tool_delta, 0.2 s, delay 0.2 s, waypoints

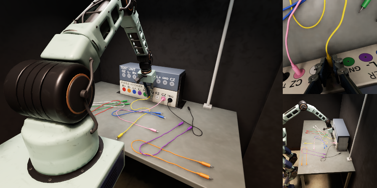R 66 378 891, 17 94 29, -87 1 49, 15. Base. Camera 444, 1 39 92, 100 -3 0

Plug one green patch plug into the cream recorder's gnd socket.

R500500493500500500510 B500500500
